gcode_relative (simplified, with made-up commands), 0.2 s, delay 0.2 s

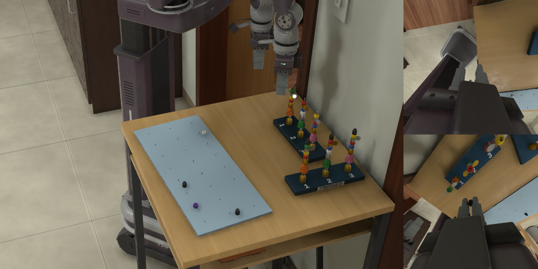R 410 -176 969, 0 -1 -100, 31 -95 1, 11. L 256 24 907, -1 1 -100, 48 -88 -1, 26. Camera 889 -1619 1937, -36 71 -60, 89 46 1

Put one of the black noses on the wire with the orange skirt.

T1 G91 G1 X4.1 Y12.1 Z4.0 A0.0 B0.0 C0.0 S8.9
